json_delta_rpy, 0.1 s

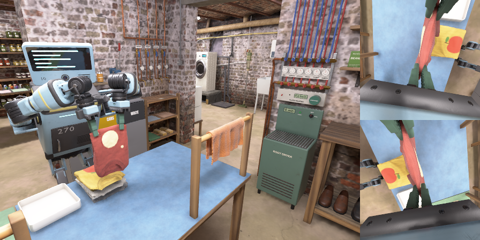R 625 -54 1139, 14 10 -99, 99 1 14, 8. L 623 66 1139, 15 -11 -98, -99 -2 -15, 8. Base. Camera 1477 -340 1478, -70 64 -32, 67 74 1

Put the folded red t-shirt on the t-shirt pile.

{"right": {"grip": 0.05}, "base": {"forward": -2.2, "left": -9.8, "turn_left": 0.5}}
